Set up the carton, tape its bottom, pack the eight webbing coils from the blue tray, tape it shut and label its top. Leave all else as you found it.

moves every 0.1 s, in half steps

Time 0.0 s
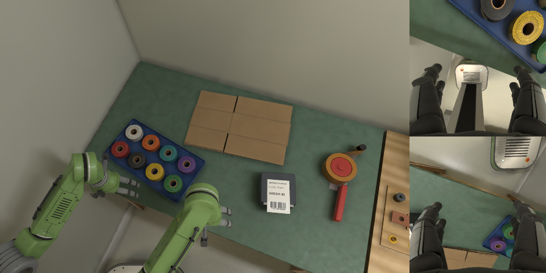C564 R484729286500600500400500501126t518426647i518574647m482574647r482426647e438683226 L404735313500600500600500498126t518574647i518426647m482426647r482574647e358689253

R498498499 L498498499
L498492499
L499484497
L498468496
R498498496 L497452498
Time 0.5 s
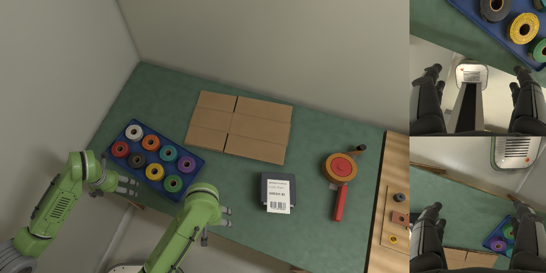C564 R484729286500600500400500501126t518426647i518574647m482574647r482426647e438683227 L404731313500600500600500498126t518574647i518426647m482426647r482574647e358687253

L497450498
L498462499
L498480499
L498492499
hold
hold
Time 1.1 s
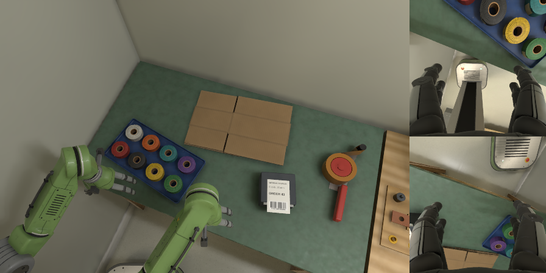C564 R484729286500600500400500502126t518426647i518574647m482574647r482426647e438683226 L404724313500600500600500498126t518574647i518426647m482426647r482574647e359683254

hold
L498498496
L496498495
L496498495
hold
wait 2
